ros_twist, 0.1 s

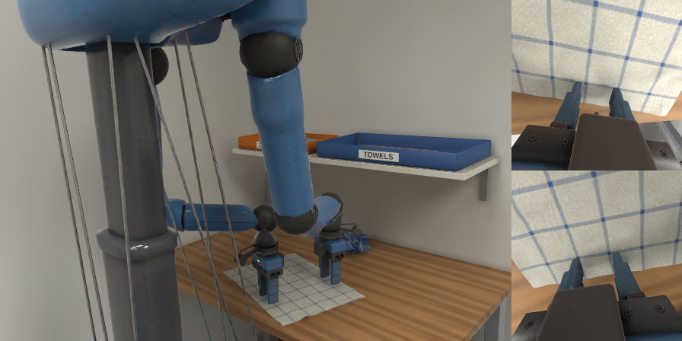R 468 -57 24, 0 2 -100, 33 94 2, 45. L 270 9 23, 1 1 -100, -34 -94 -1, 42. Camera -565 -805 623, 69 69 -20, 70 -71 -5

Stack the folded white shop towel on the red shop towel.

right_twist: {linear: {x: 0.004, y: 0.002, z: -0.020}, angular: {x: -0.02, y: 0.00, z: 0.07}}
right_gripper: {position: 0.045}
left_twist: {linear: {x: 0.000, y: -0.012, z: -0.020}, angular: {x: -0.02, y: 0.02, z: 0.12}}
left_gripper: {position: 0.042}
